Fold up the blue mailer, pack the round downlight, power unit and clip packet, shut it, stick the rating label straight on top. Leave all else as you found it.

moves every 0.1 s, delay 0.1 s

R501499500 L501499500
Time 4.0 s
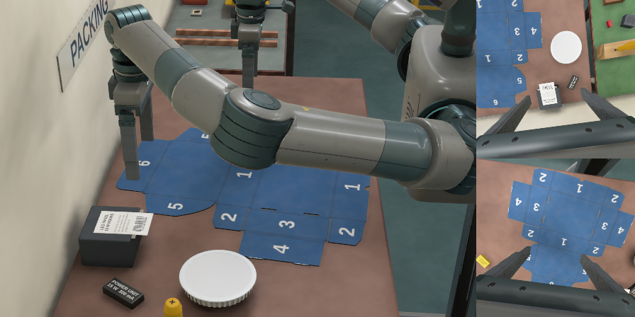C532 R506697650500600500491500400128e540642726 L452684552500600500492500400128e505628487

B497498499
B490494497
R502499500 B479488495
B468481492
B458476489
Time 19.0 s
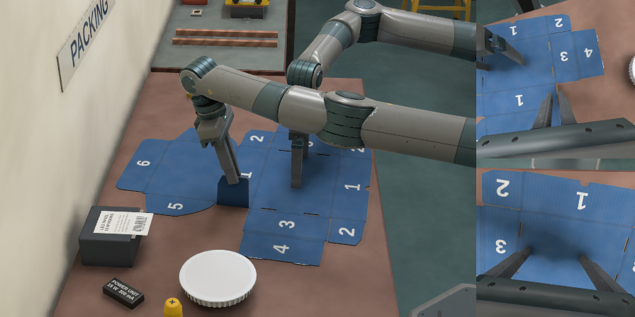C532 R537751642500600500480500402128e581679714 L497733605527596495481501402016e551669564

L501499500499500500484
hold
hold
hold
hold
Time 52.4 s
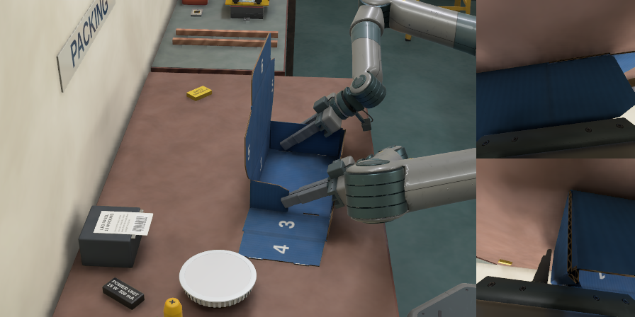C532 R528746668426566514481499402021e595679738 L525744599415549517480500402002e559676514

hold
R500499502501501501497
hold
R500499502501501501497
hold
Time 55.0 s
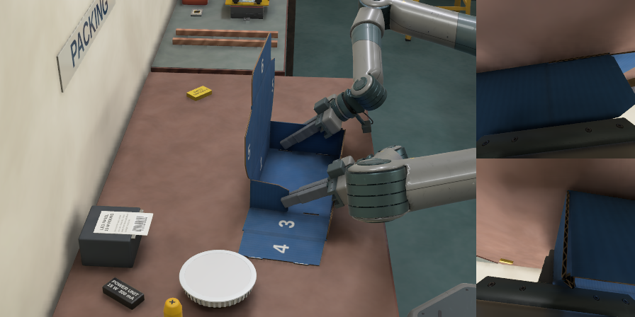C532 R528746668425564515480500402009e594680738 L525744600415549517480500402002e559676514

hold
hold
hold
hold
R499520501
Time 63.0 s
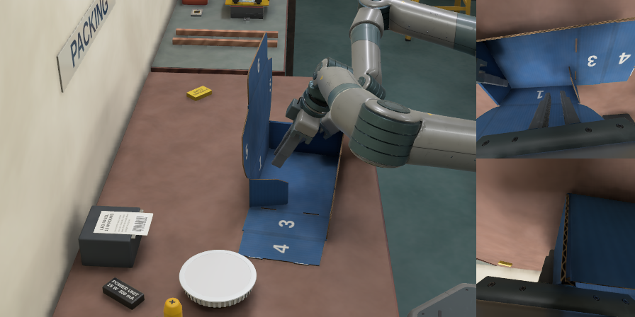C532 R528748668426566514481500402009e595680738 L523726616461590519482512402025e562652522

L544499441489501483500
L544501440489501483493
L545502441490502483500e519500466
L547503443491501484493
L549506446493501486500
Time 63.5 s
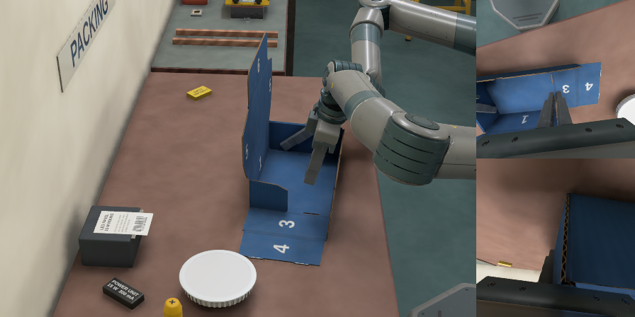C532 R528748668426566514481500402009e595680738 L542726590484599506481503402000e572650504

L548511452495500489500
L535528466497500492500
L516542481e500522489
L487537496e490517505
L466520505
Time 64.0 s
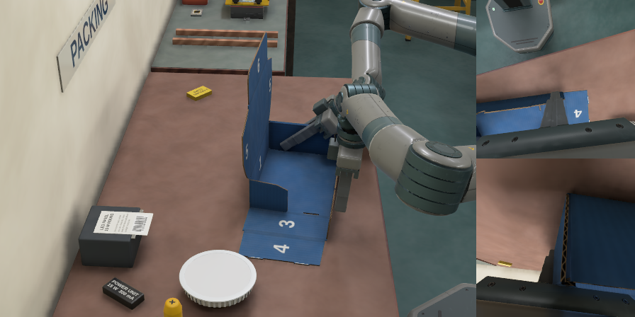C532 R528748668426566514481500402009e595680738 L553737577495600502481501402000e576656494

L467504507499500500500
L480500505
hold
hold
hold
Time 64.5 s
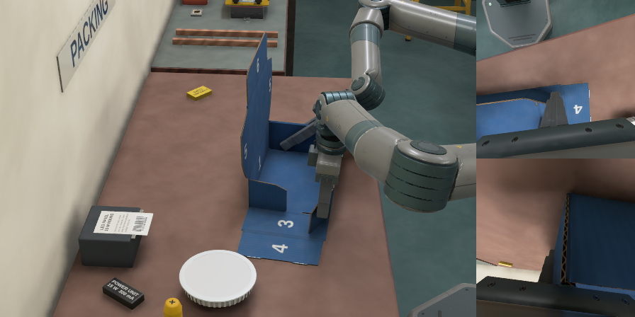C532 R528748668426566515480500402009e595680738 L545738578495600501481500402000e573657498

hold
hold
L487497514
L475495529
L471495546
L479496555e473493554
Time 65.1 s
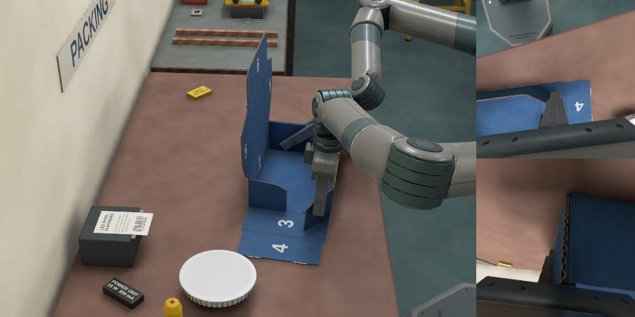C532 R528748668426565515480500402009e595680738 L542738582495600501481500402000e570657501

L493498557e476493554
L507498554e481493548
L519500547e486494540
L528501540e490494532
L533502529e494494523
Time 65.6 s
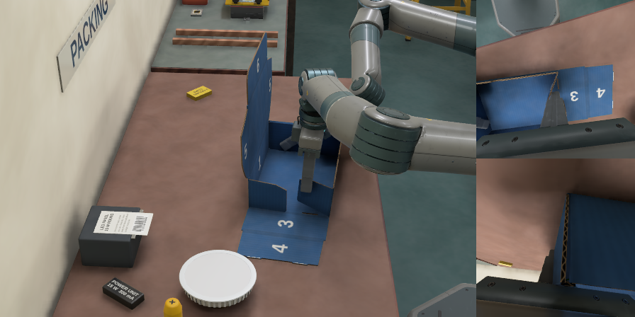C532 R528748668426566515480500402009e595680738 L540737604495600500481499402000e561653524

L533502520
L525502511
L515498504
L502480498
L492462491
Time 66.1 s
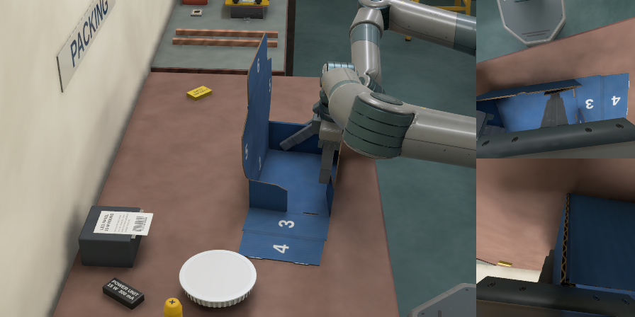C532 R528748668426565514481499402009e595680738 L549738611494600501481500402000e560651528

L480461477500500498500
L471473462499500497500e512499469
L465489451499500496500e511508464
L462499445499500496500e511513463
L463506444e510517464
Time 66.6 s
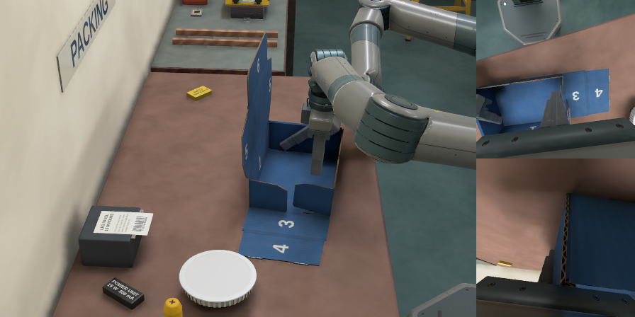C532 R528748668426565514481499402009e595680738 L540726599498600501481500402000e565650516

L465512443e510519466
L466516443e511519467
L467517443
L468518444
L468519444499500500500
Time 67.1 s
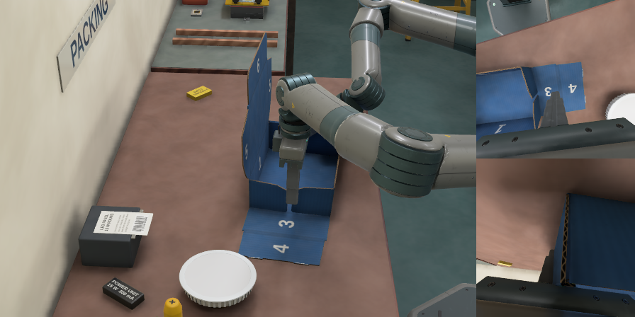C532 R528748668426565514481500402009e595680738 L525732576500600501481501402000e570658502

L469521444
L470524447e507518483
L477532460e504518488
L485537474e500518494
L493533488e498515498
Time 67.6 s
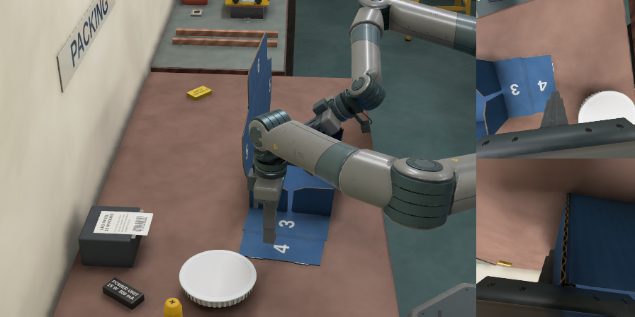C532 R528748668426565514481500402009e595680739 L514740556500600500481500402000e573664495

L498522496
L500511500
hold
hold
hold
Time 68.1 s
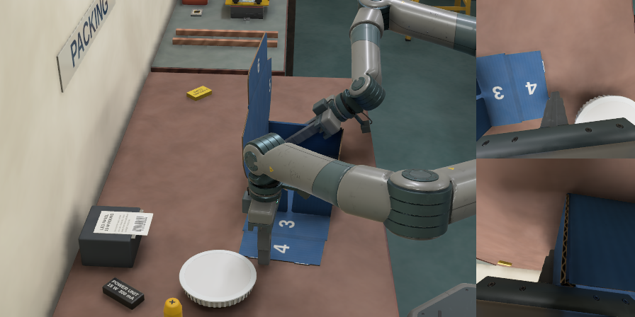C532 R528748668425565514481500402009e595680738 L512750553500600500481500402000e572668494

hold
R500507501 L500503502
R500509501501500506500 L501507504
L502507508
L503505512501500500500
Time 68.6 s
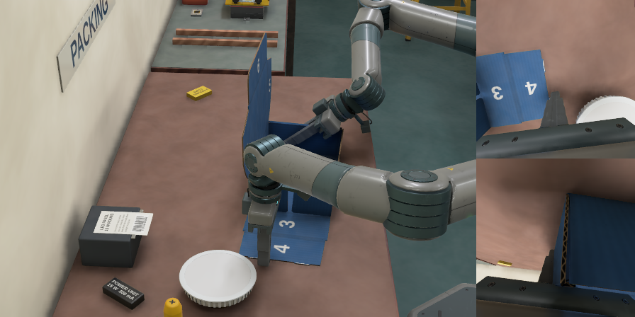C532 R528748668426565514481499402009e595680739 L512751553500600500481500402000e572668494

L502499511503500499500
L502495508507500499500
L502491507512501498500
L502486507516501497500
L502482509519501496500
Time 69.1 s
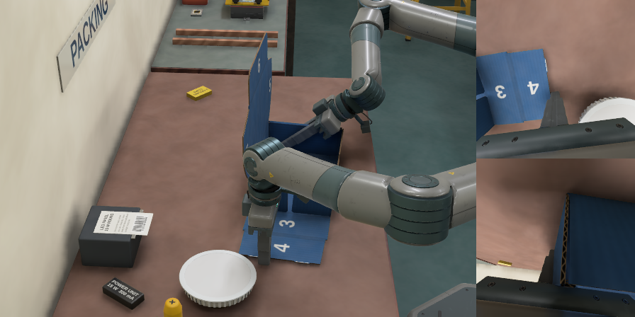C532 R528748668426565514481500402009e595680739 L513750555502600509481509402000e574670492

L503480510522501496500
L503478514524501495500
L504477518525500495500
L505479524526500495500e508514489
L507483531527500495500e505516492
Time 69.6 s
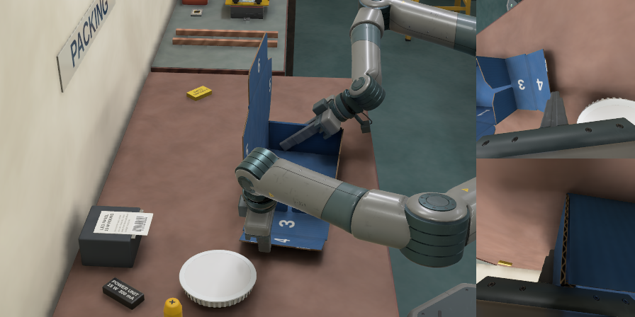C532 R528748668425565514481500402009e595680739 L513743558507593536483536408000e578674486

L509491541527501495500e503519495
L510500546526501495500
L508510538521501496500
L506520527514500498500
L505525519502500500500
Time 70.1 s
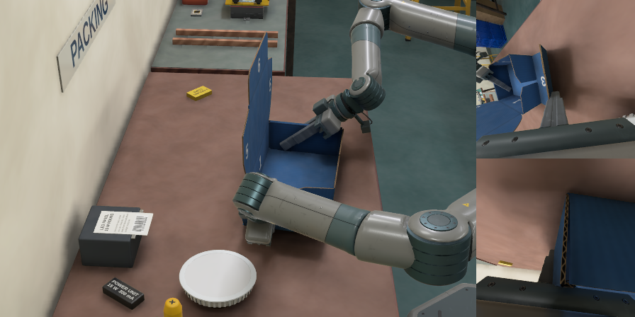C532 R528748668426565515481500402009e595681739 L516743571512575565486566426000e580683483

L505524518492501501500
L503519511484501503500
L502511506482501503500
L502502504e492484511
L502493505496500501500
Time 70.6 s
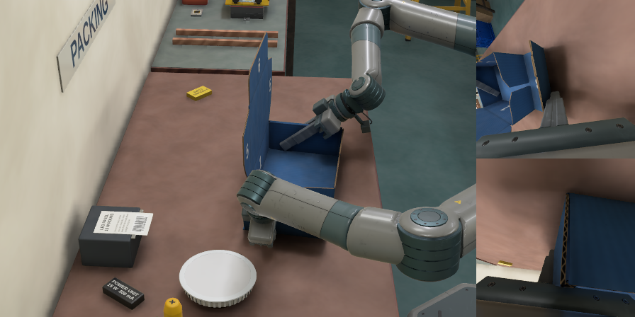C532 R528748668426565514481500402009e595681739 L517750575511584554484555418000e577682487

L501481506506500499500
L501472510513499498500
L500472513518498500500
L499476514520495503530
L499483517519491507500
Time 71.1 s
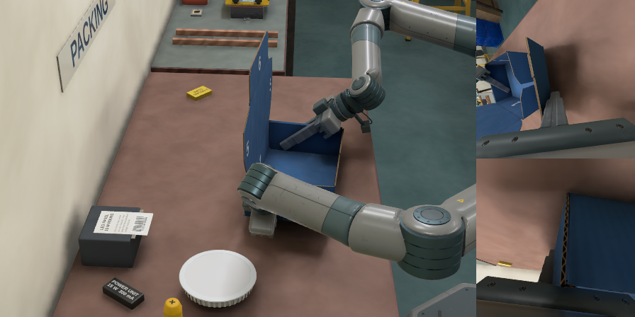C532 R528748668425565513481499402009e595681739 L517742578510577563485564424000e577681486

L499486521515487510538
L498487527509485513500e517499483
L498486530503484515500e511488490
L498485530497484517500
L500486527492486517508
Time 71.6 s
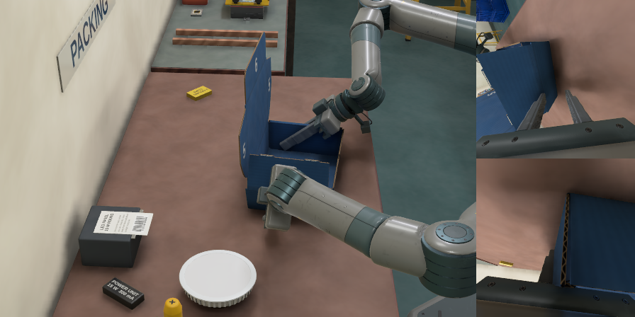C532 R528748669426565515480500402009e595680738 L516736587486567573487572432050e585683478

L500485524488488517500
L502484524486490516500
L502486524485492514500e481468525
L502489523485494511500e478472529
L501494518489497507500e481481526
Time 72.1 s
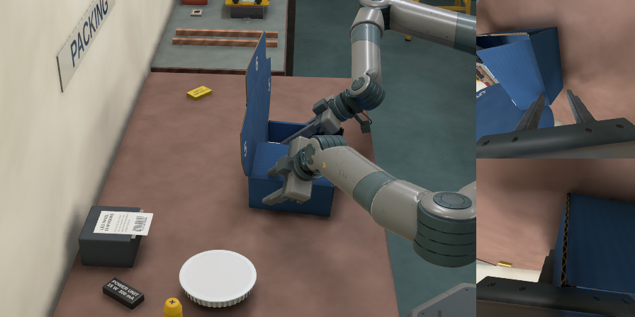C532 R528748669425565514480499402009e595681739 L516730596458572555484554417057e581669484

L502498515e487490517
hold
hold
L501501503500500500500
hold
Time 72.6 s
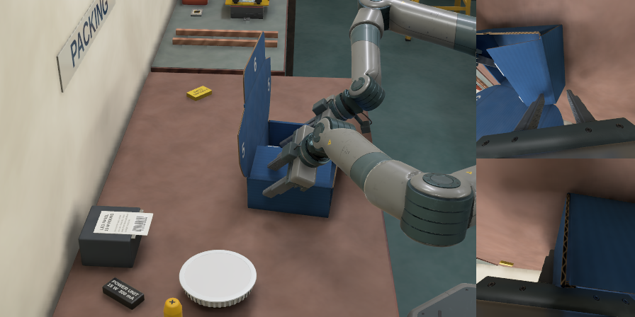C532 R528748669426565515480500402009e595681738 L517729600456574551483549414058e578666488

hold
hold
hold
hold
L500503510494499502500
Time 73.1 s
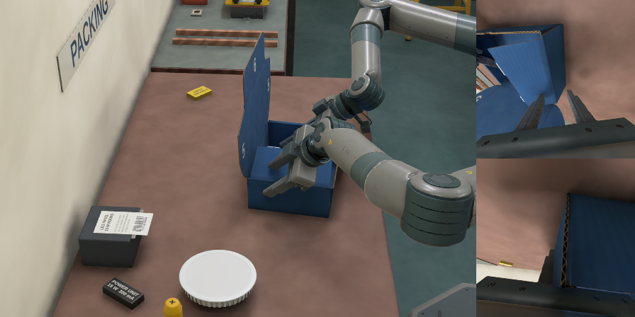C532 R528748669426565515480500402009e595681738 L517729600456573551483549415058e578666488

L499504518489499505497
L499506520484498508500
L499508516482498509500
L499512509481497510500
L499514505480497511500e477487543
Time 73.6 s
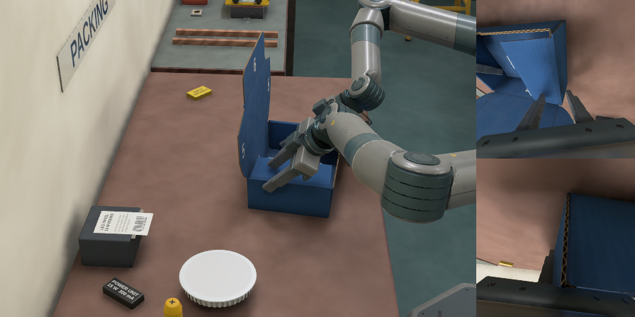C532 R528748669426565515480500402009e595681738 L516731605448577538481533408055e571662497

L499517502479498513500e477490546
L498520500479498514500e477494547
L497524497479499514497
R500500500500500501500 L500497500502500499494
hold
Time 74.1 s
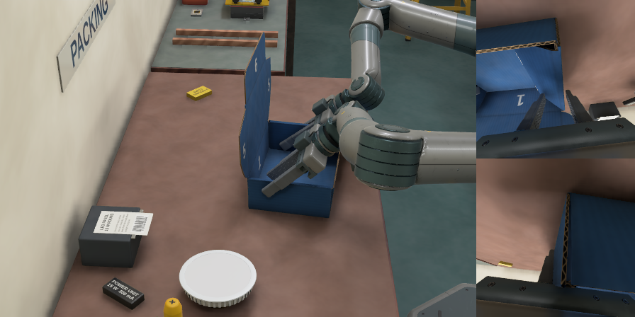C532 R528748669426566515480500402009e595680738 L516738607434573517479504402049e562659516

hold
hold
hold
R501500501501501500511
hold
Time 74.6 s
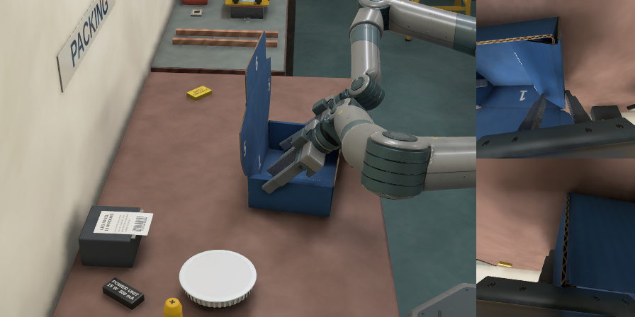C532 R528748668426566514480499402009e595681739 L516734607439575524480515403049e565659509

hold
hold
R500501500500500501500
hold
R500500500 L501500500499500500500
R500497500501500502500 L501507498493499503500
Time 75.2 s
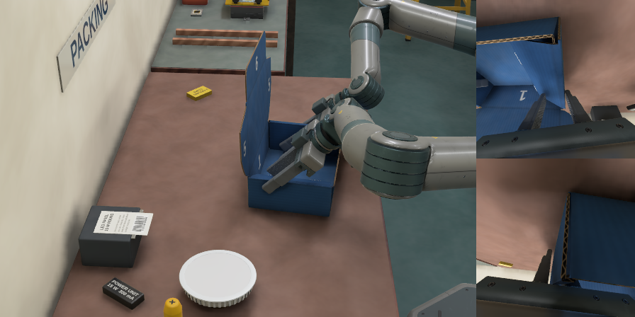C532 R528748669427566515480499402020e595680739 L516734607439575524480514403049e565659509

R500494500502500503500 L500514495487498507500e487498528
R500494500 L500514496487498507500e487498528
Le492498519
hold
L501503499
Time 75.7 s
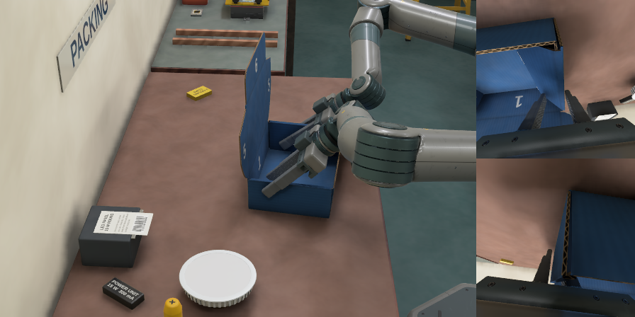C532 R528746669425564516480500402020e594680738 L516738605433573514481502402049e562658516

hold
hold
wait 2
R502499501
R502499502
hold
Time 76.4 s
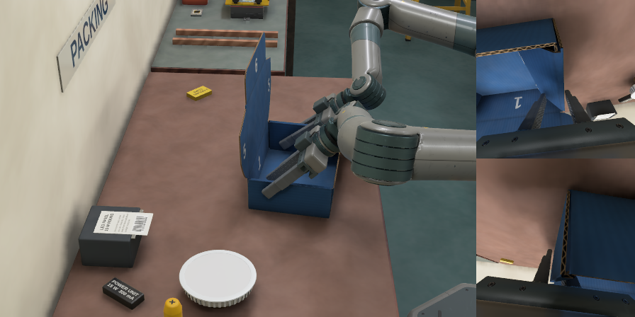C532 R528746669425564516480501402020e595680738 L516738605433573514481501402049e562658517

hold
hold
R500500498500499500500 L501508498495500503500
R499500497 L500515497491500507500
R499500497499499500500 L499522496487501511500
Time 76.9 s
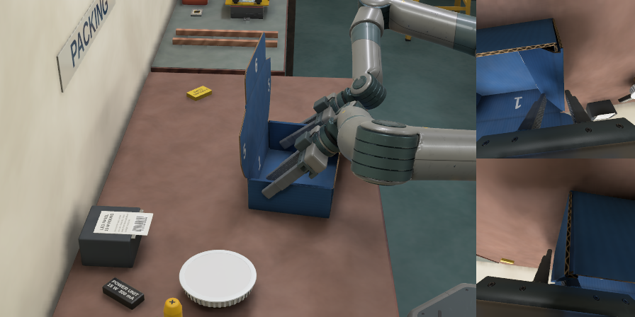C532 R528746669425564515480501402020e595680738 L516738605433573513481500402049e562658517

L499525496487501513496
L500519496491501510500
L501511496496500505495
R501498500 L501503496502500501500
L501502496506499499490
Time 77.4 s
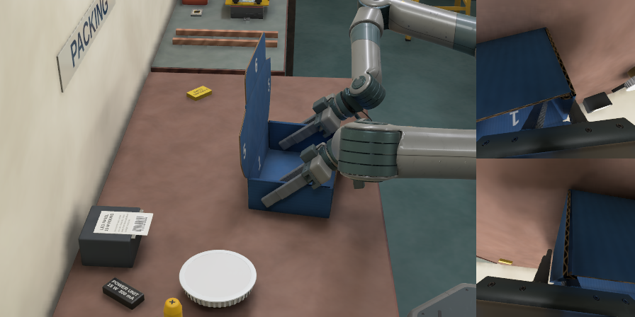C532 R527746668425564514481500402020e595680738 L515745604423564505481484403041e557663526

L501502495509499498490e505507481
L500502494508498498490
L500501494507499499490
L499502494505498499490
L499503495503498500490
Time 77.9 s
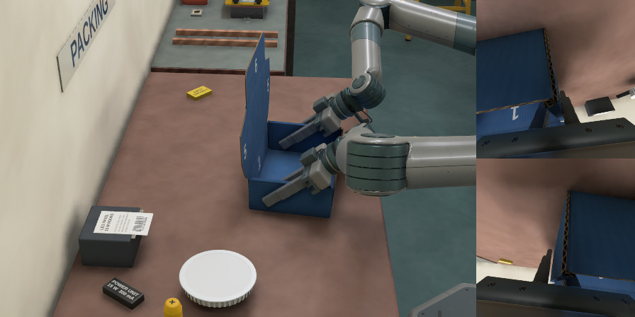C532 R527746668425564514481500402020e595680739 L515745603425565514480498402020e560666516

L500504497501498500491
L500504498499499500492
L500504498
L500505498498499501500
L499508498499499502500
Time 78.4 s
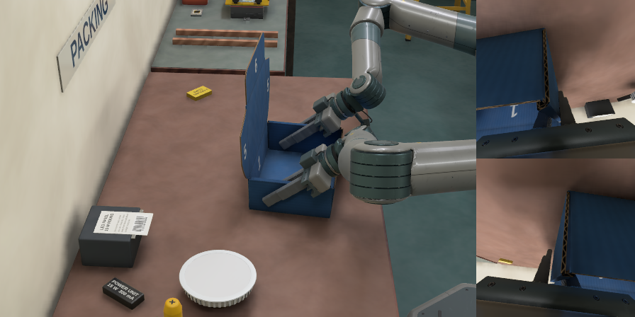C532 R528746668425564514481500402020e595680738 L515745603425565516480501402015e561666515

L499510498499499503500
L499512498499499503500
L499513498
hold
hold
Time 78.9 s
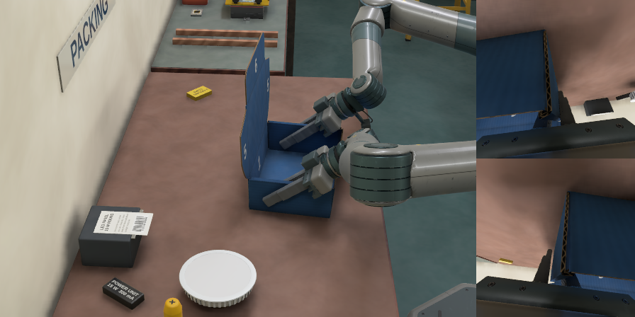C532 R528746668425564514481500402020e595680738 L515745603423562516481501402014e560668515

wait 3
R499500500
hold
hold
L499508498
L500503498
L500500498498500500500e499496505
L500497499
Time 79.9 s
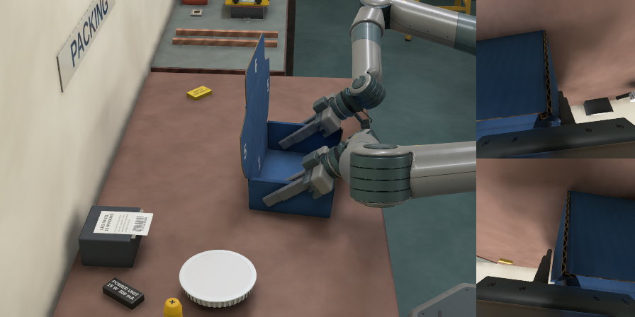C532 R527746668425564514481500402020e595680738 L515745603423562516481501402014e560668515

hold
L501497499
L502498499499499500500
hold
L501500499499499500490
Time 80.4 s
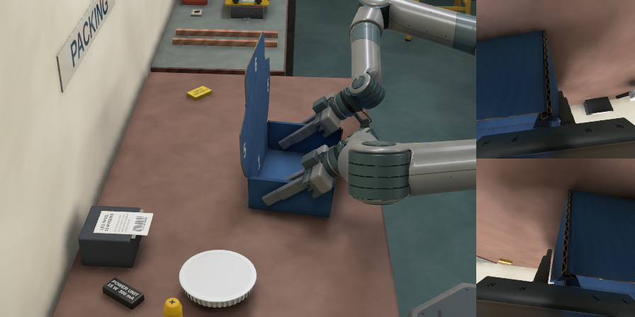C532 R527746668425564514481500402020e595679738 L515744603423562516481501402013e560667515

L501500500498500500495
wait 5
L501500500499500500504
hold
L500500499
hold
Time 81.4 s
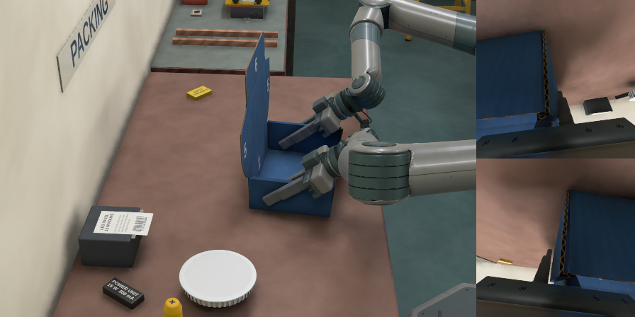C532 R527746668425564514481500402020e595679738 L515744602423562515481501402011e560667515

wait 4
L501500500499500500490
hold
hold
L501499500
hold
hold
hold
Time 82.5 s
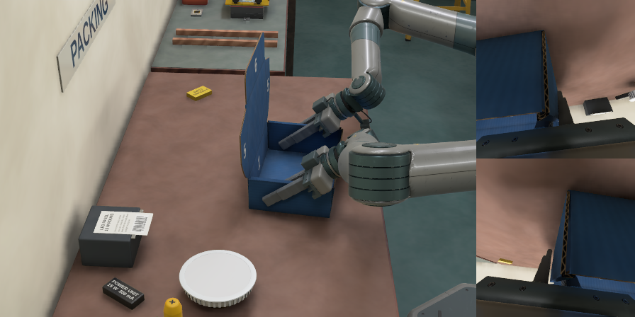C532 R527746668425564514481500402020e595679738 L515744602423562516481501402010e560667515

L501499500499500500510
L501499500499500500503
L501500500
L502504500499500497500
L502508500498500494500
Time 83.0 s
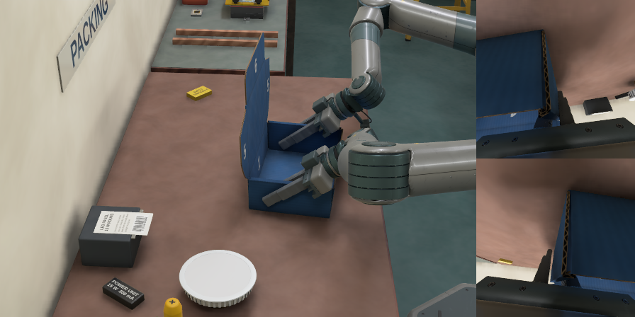C532 R527746668425564514481500402020e595679738 L515744602423562515481500402013e560667515

L502507500499500494500
hold
hold
hold
hold
L501499500500500500487
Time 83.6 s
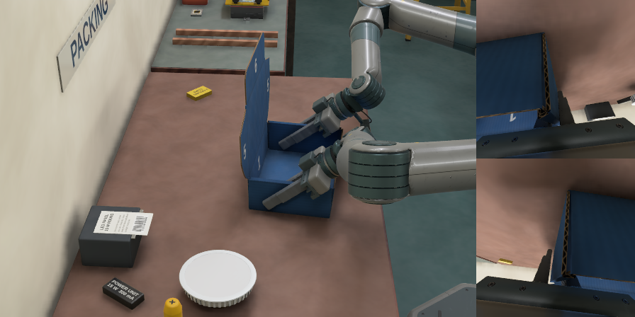C532 R527746668425564514481500402020e595679738 L515747602427567514481500402013e560667515

hold
hold
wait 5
L500501500500500503500
L500503500501500505500
L500506500501500507500
